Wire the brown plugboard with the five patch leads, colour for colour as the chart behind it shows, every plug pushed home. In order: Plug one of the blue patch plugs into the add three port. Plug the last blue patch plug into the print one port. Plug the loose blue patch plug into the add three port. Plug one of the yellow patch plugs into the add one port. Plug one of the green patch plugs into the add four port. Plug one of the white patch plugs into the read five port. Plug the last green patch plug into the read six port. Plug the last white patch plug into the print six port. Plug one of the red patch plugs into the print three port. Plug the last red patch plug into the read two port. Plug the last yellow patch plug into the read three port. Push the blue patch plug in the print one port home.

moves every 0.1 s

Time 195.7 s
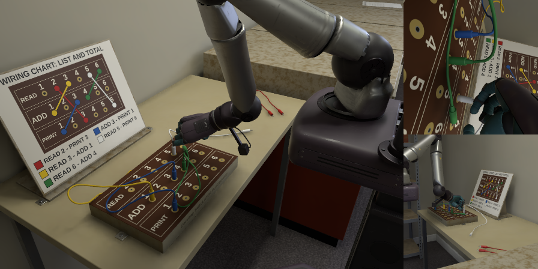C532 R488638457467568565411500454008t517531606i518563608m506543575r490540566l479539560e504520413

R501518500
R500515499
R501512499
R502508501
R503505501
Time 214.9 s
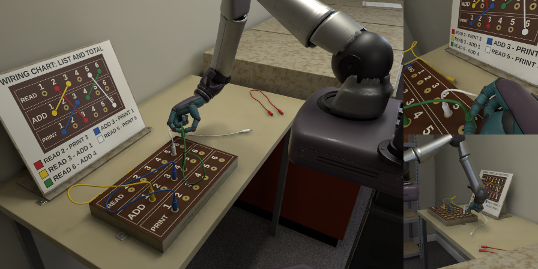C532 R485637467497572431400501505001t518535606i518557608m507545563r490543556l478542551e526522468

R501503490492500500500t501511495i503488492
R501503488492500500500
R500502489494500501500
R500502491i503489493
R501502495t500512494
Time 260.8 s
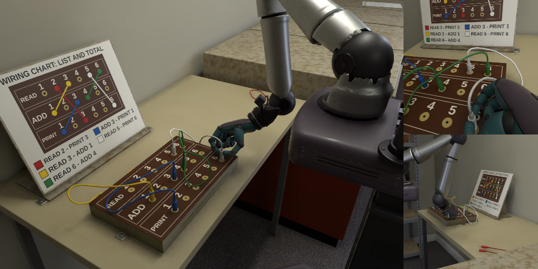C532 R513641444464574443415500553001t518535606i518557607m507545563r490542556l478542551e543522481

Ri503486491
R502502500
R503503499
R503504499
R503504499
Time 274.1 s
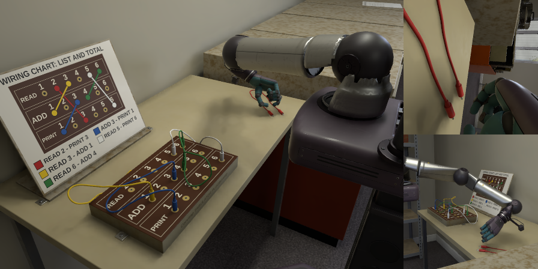C532 R568646532518567428597500524007t517531606i518563608m506543574r490540566l479540560e528576479

R501504501
hold
hold
hold
R500504503
R500508506500499500500
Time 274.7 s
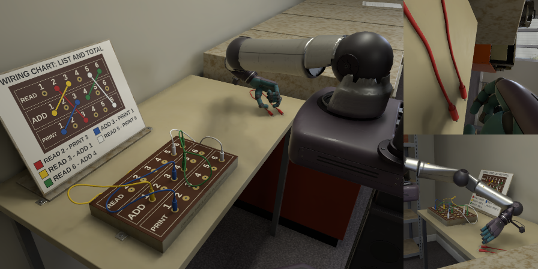C532 R568648533518567428597500523007t517531606i518563608m506543574r490540566l479540560e530577480

R501514505
R501516503
R501515500
R501512499
R501508499
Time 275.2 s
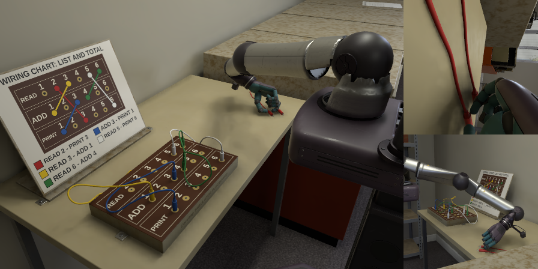C532 R568654535518567428597500524007t517531606i518563608m506543574r490540566l479540560e535581482

R502505499
hold
hold
hold
R501504499t500505500i500495500
R501505499
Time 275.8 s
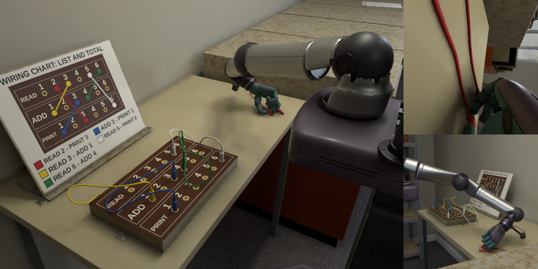C532 R569655535518567428597499524006t517532606i518562608m506543574r490540566l479540560e536582483

R500506499
Ri501495500
Rt501497500
Rt501499499i500498499
Rt501504498i501494497m500500498r500500498l500500498
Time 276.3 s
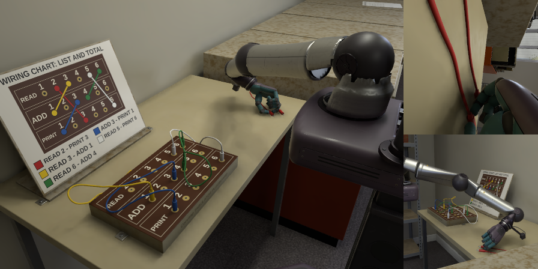C532 R569655535518567428597499524003t517534606i518560608m506543574r490540566l479540560e537582483

Rt501510496i502490495m500500497r500500497
Rt502510496i502489496m500500497l500500497
Ri502489496m500500497r500500497
Rm500500497r500500497l501500498
R499505498m500500497l501501498
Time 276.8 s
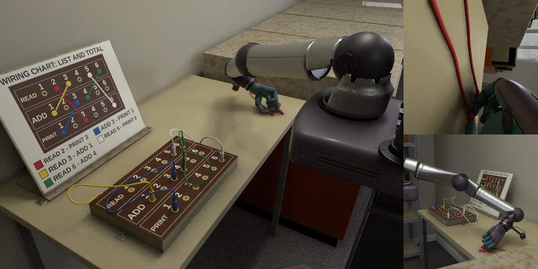C532 R569655535518567428597499524000t517536605i518559607m506543569r491540561l479540556e537582483

R499503498t502509495i502489495m500500497r500500497l500500498
R499500498
R499497498m500500497r499501497l500500498
R499492498e494497496
R499484497e489493494
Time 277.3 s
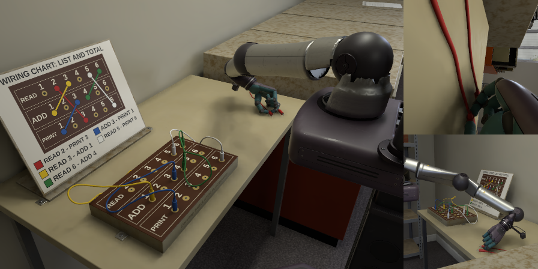C532 R568655535518567428597500524000t518536606i518558607m506543565r490541558l479540553e535582482

R498476496501499500500t500507497i501493497m500501498r500501499l500501498
R494470493503497501500t500504498i501496498r500501499
R491465490505493502500m500501499
R488464486508488503500r500501499l500501499
R485465483511485504500i501495498l500501500
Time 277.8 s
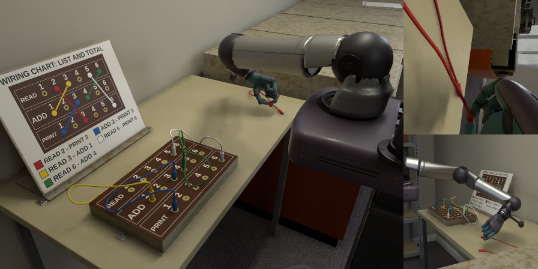C532 R566643532521571433595501531001t517535606i519558607m506545563r490542556l478541551e521572474

R482467479512483505500t501506497i501494497r500501499e449472440
R481469477513483505500t501507496i501493496e455473436
R480471475512482506500t501508496i501492496
R479473474512483506500t501507496i501493496
R478477473511483507500t501506497i501494497
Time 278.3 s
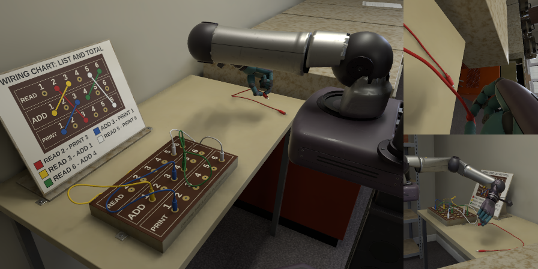C532 R558631524529583452585501552001t517535606i518558608m506545563r490543556l478542551e502558447

R477479473511483508500t501507496i502493496
R477480473510482508500t500506497i501494497
R477482472510482509500i501493496
R477483472509483509500t501508496i501492495e497470443
R477485472509483510500t501509495i502491495e502469446
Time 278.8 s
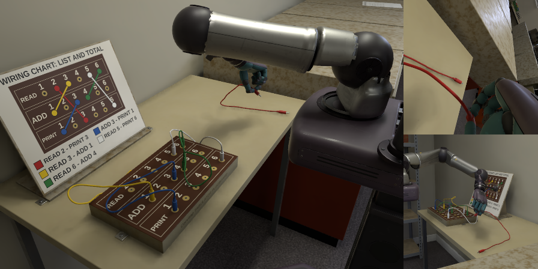C532 R547622512527593476567500575001t517535606i518558607m506545563r490543556l478542551e497544421

R479486474508483511500t501510494i502490494e506467451
R482489477508483511500t501507496i501493496
R487492483506486510500t501508496i501492496
R492495488504490507500t501504498i501495497
R497497494502495504500i501496498
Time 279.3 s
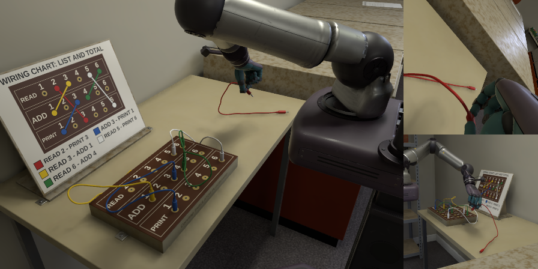C532 R539618504517598491548500588001t517535606i518558608m506545563r490543556l478542551e500530404

hold
Rt500504498
Rt500505498i501495498
hold
hold
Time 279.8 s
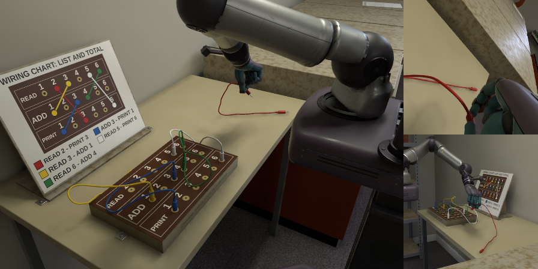C532 R538617503516598492546500589001t517535606i519558608m506545563r490543556l478542551e501529404

hold
R501500501
R502500501
R502500501
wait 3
R500500502 B499500500
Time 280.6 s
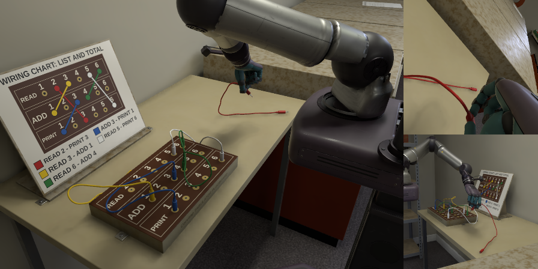C532 R538617503516598492546500589001t517535606i519558608m506545563r490543556l478542551e501528404

R499500503 B497501500
R498500505 B495502500
R497499507 B493503500
R495499509 B491504500
R494499511 B490505500
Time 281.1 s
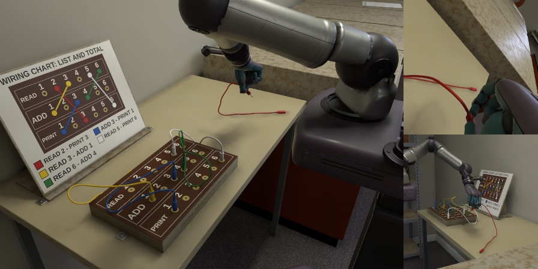C532 R538617503516598492546500589001t517535606i519558608m506545563r490543556l478542551e502529403

R493500512 B488506500
R492500514 B487506500
R491500515 B486506500
R491499516 B486506500
R490499516 B485507500
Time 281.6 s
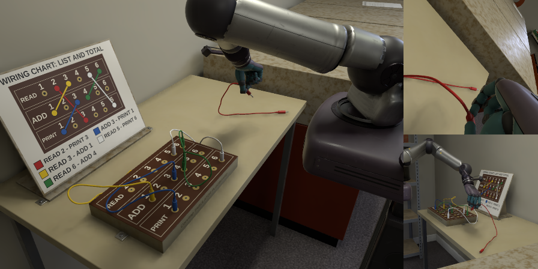C532 R539618503516598492547500588001t517535606i519558608m506545563r490543556l478542551e505532401

R490499516 B485507500
R490500515 B485507500
R490500515 B486506500
R491500515 B487506500
R492500514 B488505500
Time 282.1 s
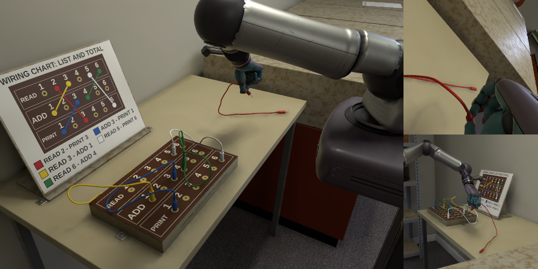C532 R539617503516598492547500589001t517535606i519558608m506545563r490543556l478542551e509535399

R493500513 B489505500
R494499511e499506508 B490504500
R495499509e499506506 B492503500
R496499507500499501500e499505504 B494502500
R498500505e499504502 B496502500
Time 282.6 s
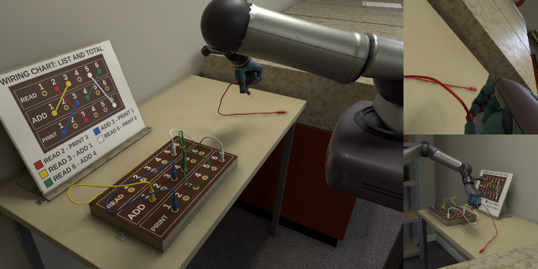C532 R538617503516598492546500589001t517535606i519558608m506545563r490543556l478542551e512537398

Re500501503
hold
hold
hold
hold
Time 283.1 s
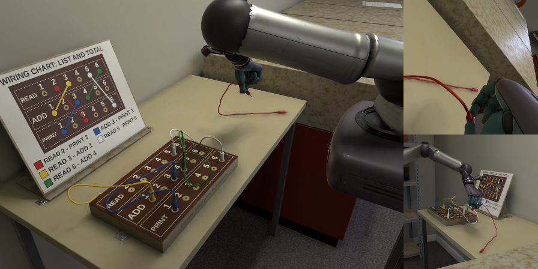C532 R538618504515599492546500589001t517535606i519558608m506545563r490543556l478542551e512537398

R498498492501498503500
R494497482503495506500
R487496468504491509500
R482495456505489511500
R478494448505488513500
